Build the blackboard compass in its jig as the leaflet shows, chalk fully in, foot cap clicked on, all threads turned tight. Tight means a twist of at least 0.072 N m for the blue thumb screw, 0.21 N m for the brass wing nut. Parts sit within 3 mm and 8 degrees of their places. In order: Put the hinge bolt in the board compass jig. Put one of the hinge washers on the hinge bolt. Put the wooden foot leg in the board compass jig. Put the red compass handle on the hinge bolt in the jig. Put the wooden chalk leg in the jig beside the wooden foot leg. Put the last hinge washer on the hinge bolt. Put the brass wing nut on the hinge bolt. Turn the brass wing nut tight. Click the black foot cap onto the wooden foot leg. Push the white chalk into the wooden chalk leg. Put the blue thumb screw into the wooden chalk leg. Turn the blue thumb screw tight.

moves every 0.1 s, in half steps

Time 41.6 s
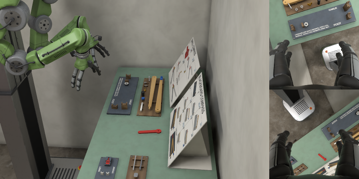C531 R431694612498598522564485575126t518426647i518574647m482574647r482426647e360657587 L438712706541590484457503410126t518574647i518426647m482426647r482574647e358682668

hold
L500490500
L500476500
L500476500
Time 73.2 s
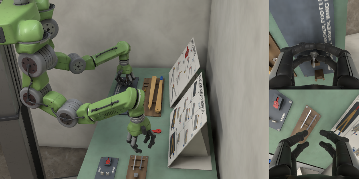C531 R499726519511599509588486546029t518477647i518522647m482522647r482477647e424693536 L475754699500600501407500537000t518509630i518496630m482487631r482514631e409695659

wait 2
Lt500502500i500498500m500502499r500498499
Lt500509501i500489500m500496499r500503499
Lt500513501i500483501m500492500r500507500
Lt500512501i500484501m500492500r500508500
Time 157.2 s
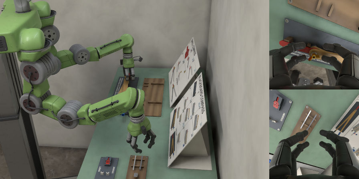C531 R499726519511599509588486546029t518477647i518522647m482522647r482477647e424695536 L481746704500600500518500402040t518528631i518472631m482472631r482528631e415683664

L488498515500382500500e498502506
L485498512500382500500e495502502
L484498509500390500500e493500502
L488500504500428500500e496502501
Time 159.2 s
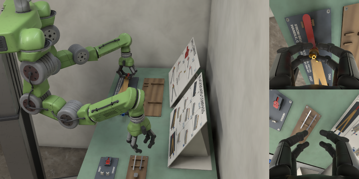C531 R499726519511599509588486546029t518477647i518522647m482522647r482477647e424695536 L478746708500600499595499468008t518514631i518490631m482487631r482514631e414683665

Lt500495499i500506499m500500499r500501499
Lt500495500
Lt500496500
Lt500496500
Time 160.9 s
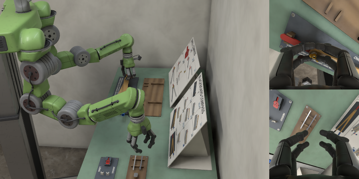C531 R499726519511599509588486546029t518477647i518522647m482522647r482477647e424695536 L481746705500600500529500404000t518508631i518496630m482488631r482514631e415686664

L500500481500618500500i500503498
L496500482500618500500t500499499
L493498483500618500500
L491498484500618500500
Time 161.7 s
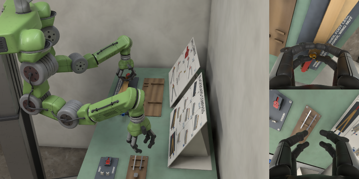C531 R499726519511599509588486546029t518477647i518522647m482522647r482477647e424695536 L478746699501600500404501471000t518508630i518496630m482488631r482514631e412695660

L481500500500616500500
L482498504500618500500
L483498507500618500500
L484498509502618501500
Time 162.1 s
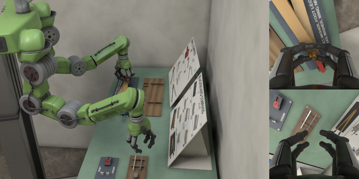C531 R499726519511599509588486546029t518477647i518522647m482522647r482477647e424695536 L474746700501600500420501559000t518508630i518496630m482488630r482514631e409699660

L485500512502618501500
L488498515500618500500
L492498516500618500500
L496498518502618501500t500499499
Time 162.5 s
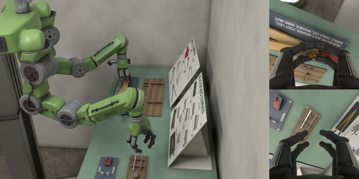C531 R499726519511599509588486546029t518477647i518522647m482522647r482477647e424695536 L472746703501600500490501600000t518508630i518496630m482488630r482514631e409702661

L500498517502618501500
L504498518500618500500
L507498515500618500500
L510498514501618498500
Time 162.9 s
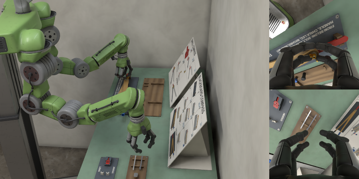C531 R499726519511599509588486546029t518477647i518522647m482522647r482477647e424695536 L473746707500600499568500574000t518509630i518496630m482488630r482513631e412704664

L511498510501618498500
L514498507503618499500r500497498
L516498503503618499500
L515498499501618498500
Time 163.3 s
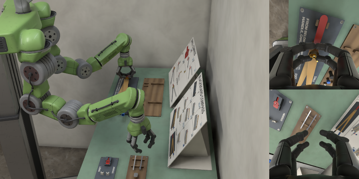C531 R499726519511599509588486546029t518477647i518522647m482522647r482477647e424695536 L476746708500600500600500509000t518509630i518496630m482488630r482514631e415707666

L511498498500594500500
L505498498500548500500
L501498498
hold
hold
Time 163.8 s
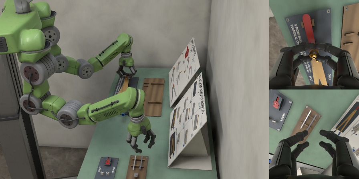C531 R498726519511599509588486546029t518477647i518522647m482522647r482477647e424695536 L478746708500600499595500468000t518509630i518496630m482488630r482514631e417707667

hold
Lm500503499
Lt500504500i500495500m500498499r500501499
Lt500513501i500484501m500490500r500509500
Lt500519501i500476501m500485500r500514500
Lt500517501m500486500
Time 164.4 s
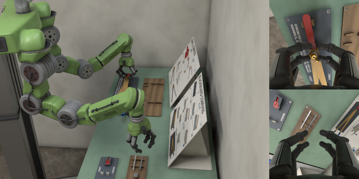C531 R499726519511599509588486546029t518477647i518522647m482522647r482477647e424695536 L478746708500600499595500468020t518520631i518484631m482481630r482520631e417707667

Lt500509501m500491501r500508500
hold
Lm500498500
Lt500499499i500500499
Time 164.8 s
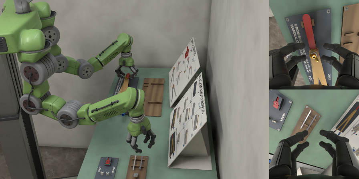C531 R499726519511599509588486546029t518477647i518522647m482522647r482477647e424695536 L478746708500600499595500468042t518529632i518471631m482472631r482528631e417707667

hold
hold
hold
L496498499500494500500
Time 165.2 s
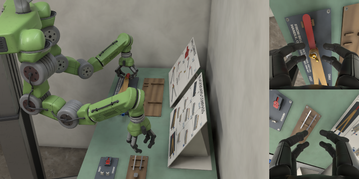C531 R499726519511599509588486546029t518477647i518522647m482522647r482477647e424695536 L478746708500600499595500468040t518528631i518472630m482472630r482528631e417707667

L491498501500454500500
L485500501500412500500
L480500497500388500500
L481498494500382500500
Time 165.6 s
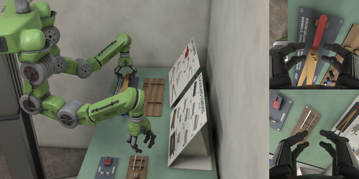C531 R499726519511599509588486546029t518477647i518522647m482522647r482477647e424695536 L476746708501600499598499519040t518528631i518472630m482472630r482528631e415706666

L482498492500382500500
L483500488500382500500
L488500485500382500500
L491498484498382499500
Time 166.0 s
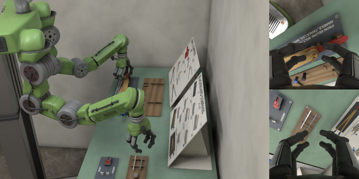C531 R498726519511599509588486546029t518477647i518522647m482522647r482477647e424695536 L473746706501600500551499586040t518528631i518472630m482472630r482528631e411703663

L493498483498382499500
L496500482497384501500
L502500482499384502500
L505498485500382500500e500484494
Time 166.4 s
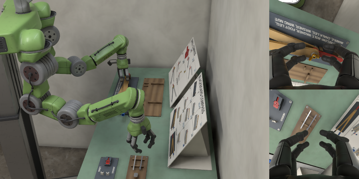C531 R498726519511599509588486546029t518477647i518522647m482522647r482477647e424695536 L472746702501600500471500596040t518528631i518472630m482472630r482528631e409699661

L507498486500382500500e502488494
Re504508499 L511498487498382499500
L514500490498384499500
L515500493500382500500
